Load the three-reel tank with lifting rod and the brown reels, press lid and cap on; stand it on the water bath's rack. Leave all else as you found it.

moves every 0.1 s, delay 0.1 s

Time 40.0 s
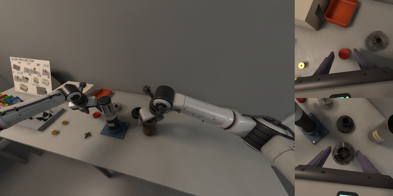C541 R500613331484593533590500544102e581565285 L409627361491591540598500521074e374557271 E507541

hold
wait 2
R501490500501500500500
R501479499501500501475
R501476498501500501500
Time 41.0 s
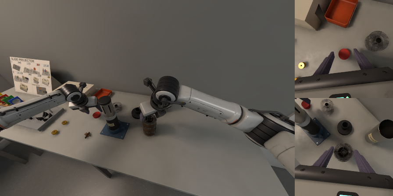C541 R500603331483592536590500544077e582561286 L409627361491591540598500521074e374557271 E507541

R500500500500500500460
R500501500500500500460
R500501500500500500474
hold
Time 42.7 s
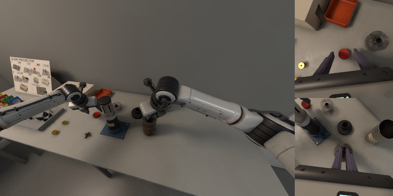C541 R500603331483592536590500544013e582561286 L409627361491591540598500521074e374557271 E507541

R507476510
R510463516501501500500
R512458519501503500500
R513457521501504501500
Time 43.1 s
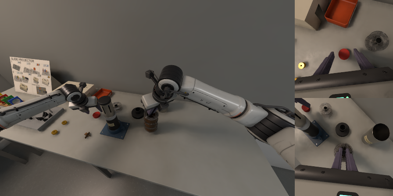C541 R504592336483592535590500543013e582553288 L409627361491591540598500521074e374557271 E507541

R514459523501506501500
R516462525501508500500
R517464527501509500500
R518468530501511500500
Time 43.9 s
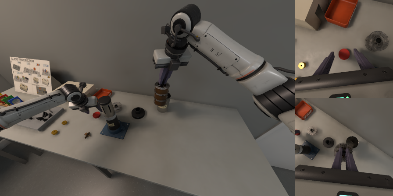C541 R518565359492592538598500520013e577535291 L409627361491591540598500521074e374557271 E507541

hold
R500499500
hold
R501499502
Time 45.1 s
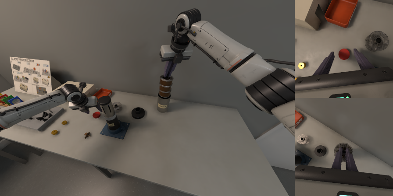C541 R526569377493592539598500519013e571533293 L409627361491591540598500521074e374557271 E507541

R500513500
R500517499
R500523499
R500526500
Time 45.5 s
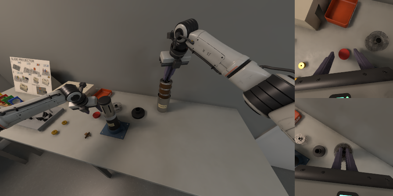C541 R526576377493592539598500519013e573538292 L409627361491591540598500521074e374557271 E507541

R500528500
R500528500
R500530499
R500529500
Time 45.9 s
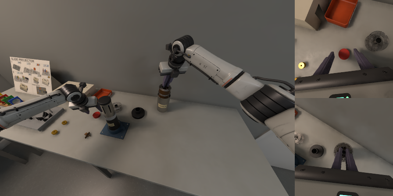C541 R526589378493592539598500519013e574545292 L409627361491591540598500521074e374557271 E507541

R500526499
R500523499
R500517500
R500511500500500500527
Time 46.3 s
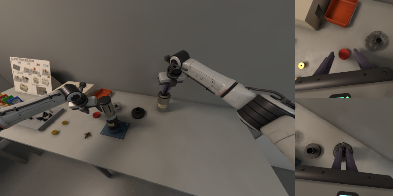C541 R526601377493592539598500519013e575551291 L409627361491591540598500521074e374557271 E507541

R500504500
R500501499
hold
hold
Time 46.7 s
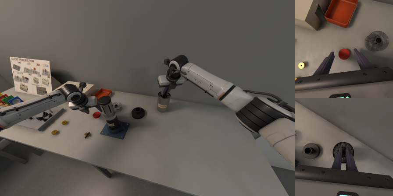C541 R526602378493592540598500519023e575551291 L409627361491591540598500521074e374557271 E507541

hold
hold
hold
R496492507
R491483515500499500500
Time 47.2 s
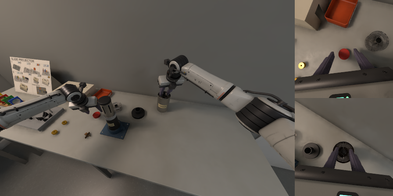C541 R526602378493592539598500519040e573550291 L409627361491591540598500521074e374557271 E507541

R477480516500495500500
R465484512500492500518
R457495503500490500500
R455507493501489500526
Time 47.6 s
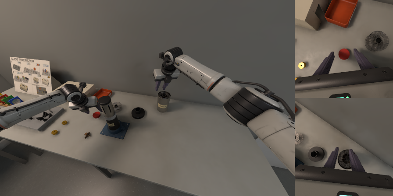C541 R515595384489592538596500527040e558543294 L409627361491591540598500521074e374557271 E507541

R458517485501490500500
R461523481501491500500e490520498 L500500500
R464527479500493500500
R467529479500495500500
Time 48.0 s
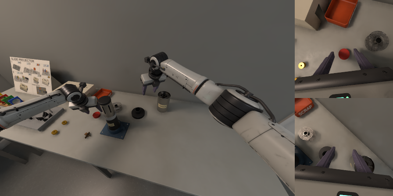C541 R496603377484592537591500541066e552550293 L409627361491591540598500521074e374557271 E507541

R471531479500497500500
R473531479500498501500
R479525483
R486518488
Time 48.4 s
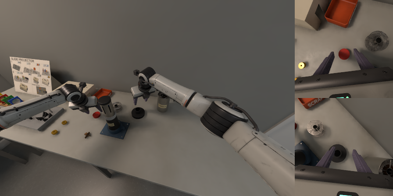C541 R484616368482592536589500545066e549558291 L409627361491591540598500521074e374557271 E507541

R493509493
R498503498
hold
hold
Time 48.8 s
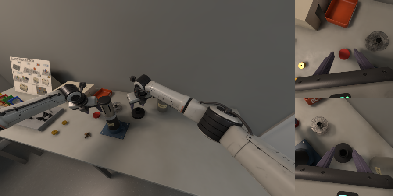C541 R481620366482591536589500545066e549559290 L409627361491591540598500521074e374557271 E507541

R500510500
R500521500
R500524500
R500520500500500500468
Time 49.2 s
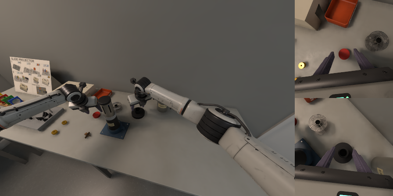C541 R481626366482592536589500545066e547562289 L409627361491591540598500521074e374557271 E507541

R500513500
R500506500
hold
hold
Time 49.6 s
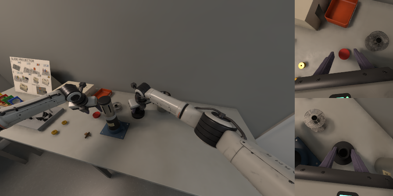C541 R481630366482592536589500545041e547564289 L409627361491591540598500521074e374557271 E507541

hold
hold
R505488501 L500508500
R511475502500500500490 L500517499
R516464503500501500500 L500518499
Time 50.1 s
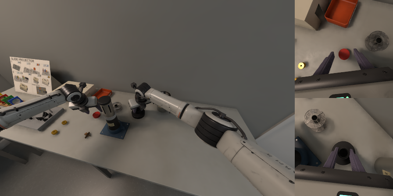C541 R483627366482591536589500545041e550562290 L409629360491591540598500521074e375558271 E507541

R519457503500502500500 L500515500500500500467
R522454502499504500500 L500510500
R523454500499507500500 L500504500
R525455499500510500500
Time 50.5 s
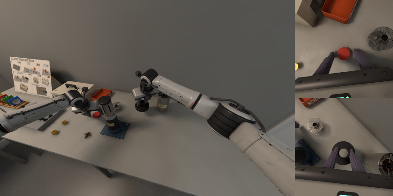C541 R491608367483592537591500541041e559554292 L409635360491591540598500521072e375559271 E507541

R528458498500511499500
R534464498499512499500
R537471497499512500500
R534481498500508500500
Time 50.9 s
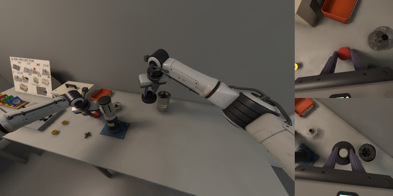C541 R505591366490592539597500524041e569547292 L409635360491591540598500521048e375559271 E507541

R526492499500504500500e517501497 L500500500500500500490
R514498500e508504498 L500500500
hold
hold
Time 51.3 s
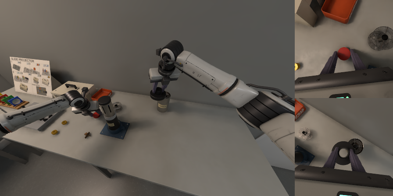C541 R514587365492592539598500519041e574548291 L409635360491591540598500521048e375559271 E507541

hold
hold
hold
R508500509
R517501519
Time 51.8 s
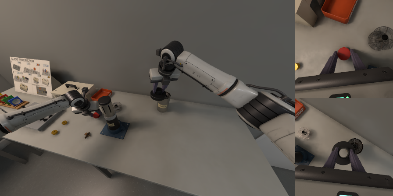C541 R514587366492592539598500519041e574547292 L409635360491591540598500521048e375559271 E507541

R524502525
R525503527
R519509521
R510515512
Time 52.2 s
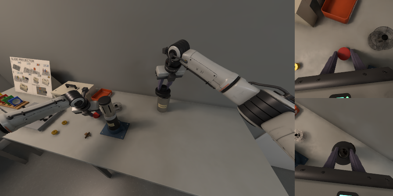C541 R524589376492592539598501519041e573546292 L409635360491591540598500521048e375559271 E507541

R504518505
R502517502
R501514500
R500512500
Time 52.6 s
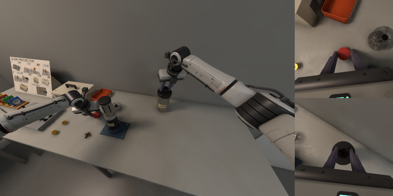C541 R526596379492592539598500519041e573549291 L409635360491591540598500521048e375559271 E507541

R499511499
R500512500
R500511500
R500511500
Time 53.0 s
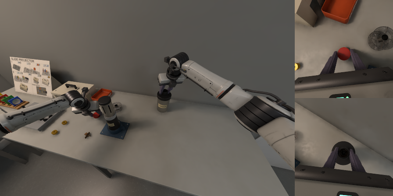C541 R526600379492591540598500519041e574551291 L409635360491591540598500521048e375559271 E507541

R501516500
R501519500
R501519501
R501518500
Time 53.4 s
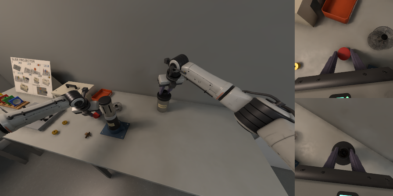C541 R526601379492591541598500519041e574552291 L409635361491591540598500521048e375560272 E507541

R501512500
R501505500
R501498500
R500492500
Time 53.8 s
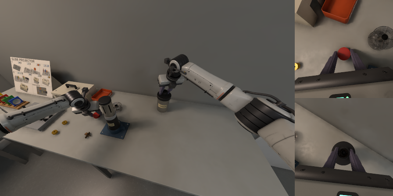C541 R526601379492591541598500519041e574552291 L409635360491591540598500521048e375559271 E507541

R500491500
hold
hold
hold
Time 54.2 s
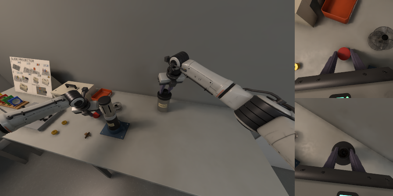C541 R526599378492592539598500519041e573550291 L409635360491591540598500521048e375559271 E507541

hold
hold
R500500499
R500503499
R500505499
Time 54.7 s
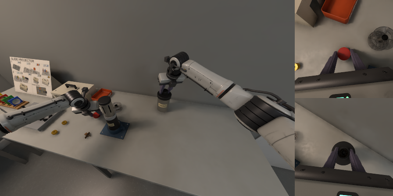C541 R526601378492592539598500519041e574551291 L409635360491591540598500521048e375559271 E507541

R500503500500500500525
R500503500
hold
hold
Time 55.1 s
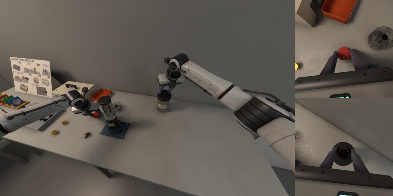C541 R526601379492592540598500519066e573551291 L409635360491591540598500521048e375559271 E507541

hold
hold
R503495489500501500500 L504488507500501500500
R506488478500502500500 L509476516500503500500
R512484469502504500500 L520469523500507500500
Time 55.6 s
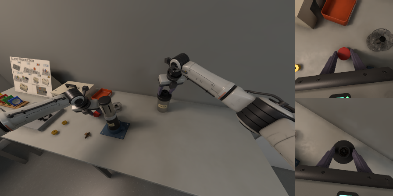C541 R527599374493591540598500518066e578552290 L411630364492591540598500519048e376559274 E507541

R518485462503507500500 L531469527500512500500
R522488459503508501500 L539470527500516500500
R524489459502508501500 L544473525500517500500
R526490458502508500500 L547477522501517500500e524493526
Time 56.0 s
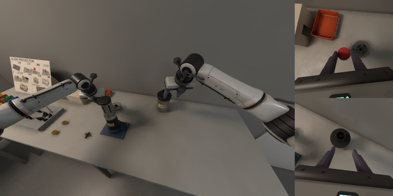C541 R536593357497589546600500507066e595554282 L427617375501592540600500497048e386557285 E507541

R527490458502507500500 L549479518501517500500
R527490459501506500500 L551479514501516500500
R527490459501505500500 L552481511500515500500
R527490459501505500500 L553482509500513500500
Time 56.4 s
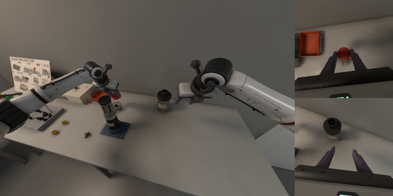C541 R548588339501587549600500498066e609554271 L449608382511591539596500473048e398554295 E507541

R528490460500504500500 L553483506501512500500
R528490460500503500500 L554484503501510500500
R526490462 L554485501500509500500
R521491469499501500500 L554485499500508499500
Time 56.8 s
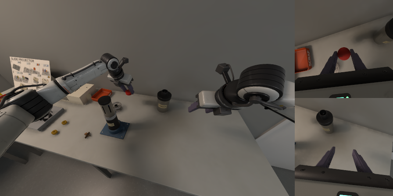C541 R559583322503586551600500493066e621552258 L473601383517591537591500458048e413551303 E507541

R515494478 L553486496500507499500
R508497489 L553486495500505500500
L553487493500504500500
L553487491501503500500
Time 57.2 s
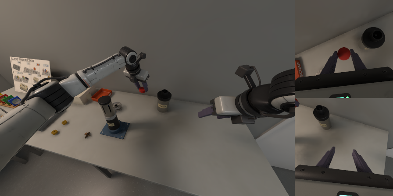C541 R564582316504587550600500493066e625550252 L497595381520591535586500450048e429548307 E507541

L550488490501502500500
L542489492
L530493494
L516496496
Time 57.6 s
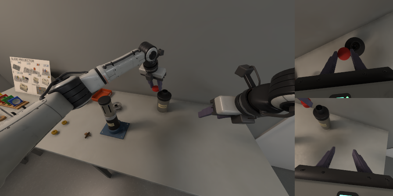C541 R563582316504587550600500493066e625550252 L515590377521591535586501448048e444544308 E507541

L504499499500501499500
L500500500
hold
hold
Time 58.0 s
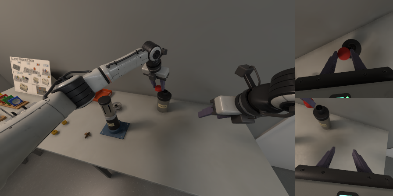C541 R563582316504587550600500493066e625550252 L517590377522591535585500448048e444544308 E507541

hold
L513502500
L526504501499500501500
L526507501
L518510500
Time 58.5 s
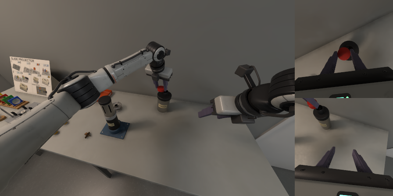C541 R563582316504587550600500493066e625550252 L524591377521592534585500447048e454543306 E507541

L508512500
L502512501
L501512500
L500512500e498504500
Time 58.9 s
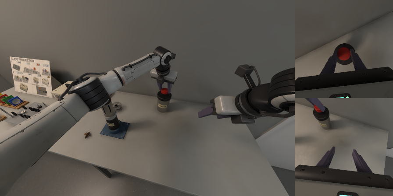C541 R563582316504587550600500493066e625550252 L527596377521592534585500448048e456545306 E507541

L500516500e499504500
L500520500
L500520500
L499518500
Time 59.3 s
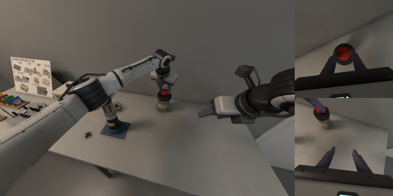C541 R564582316504587550600500493066e625550253 L528597378522591536585501448049e455546307 E507541

L499509500
L499501500
L500494500
L500488500
